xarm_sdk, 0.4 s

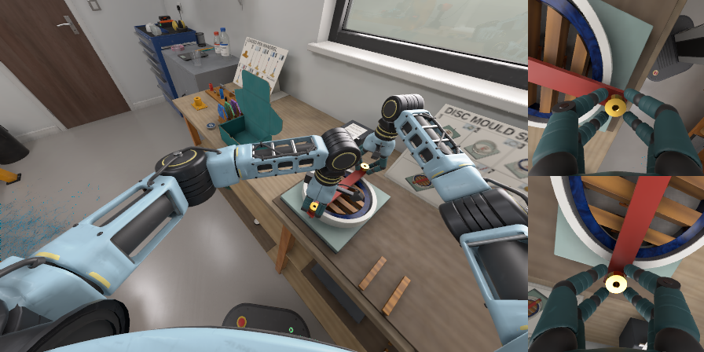R 612 -300 100, 0 0 -100, 43 90 0, 21, tips 19 -18 131, 19 18 131, -19 18 131, -19 -18 131. L 421 -108 100, 0 0 -100, -91 41 0, 20, tips 18 18 131, 19 -18 131, -19 -18 131, -19 18 131. Base. Camera 132 7 557, 65 8 -76, 12 -99 0
right.set_servo_cartesian([611.6, -299.6, 99.7, 179.8, 0.1, 154.5])
right.set_gripper_position(156)
right.move_thumb(19.1, -18.4, 130.7)
right.move_index(18.6, 18.3, 131.0)
right.move_middle(-18.6, 18.1, 131.0)
right.move_ring(-18.6, -18.3, 131.3)
left.set_servo_cartesian([420.8, -107.9, 99.8, 179.8, 0.1, -114.5])
left.set_gripper_position(151)
left.move_thumb(18.5, 18.0, 131.2)
left.move_index(18.6, -18.1, 131.3)
left.move_middle(-18.6, -18.3, 131.1)
left.move_ring(-18.6, 18.2, 130.9)
base.move(0.0, 0.0, 0.0)

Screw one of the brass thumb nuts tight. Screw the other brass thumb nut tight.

right.set_servo_cartesian([611.5, -299.7, 100.0, 179.6, 0.0, 217.7])
right.set_gripper_position(153)
right.move_index(18.6, 18.0, 131.0)
right.move_middle(-18.6, 17.8, 130.9)
right.move_ring(-18.6, -18.8, 131.5)
left.set_servo_cartesian([420.9, -108.0, 100.1, 179.9, 0.0, -50.2])
left.set_gripper_position(152)
left.move_thumb(18.3, 18.6, 130.7)
left.move_index(18.6, -18.6, 131.3)
left.move_middle(-18.6, -18.9, 130.8)
left.move_ring(-18.6, 18.1, 130.6)
base.move(0.1, -0.1, 0.0)
